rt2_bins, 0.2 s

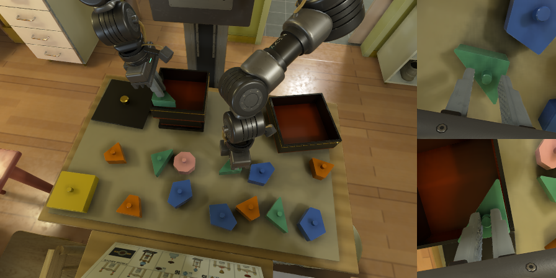R 472 -82 180, 0 26 -96, 100 -1 0, 12. L 619 143 61, 0 0 -100, 98 19 0, 30. Base. Camera 884 85 696, -46 -3 -89, -8 100 1

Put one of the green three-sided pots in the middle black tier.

0 128 128 116 128 128 128 235 128 128 124 128 128 128 185 128 128 128
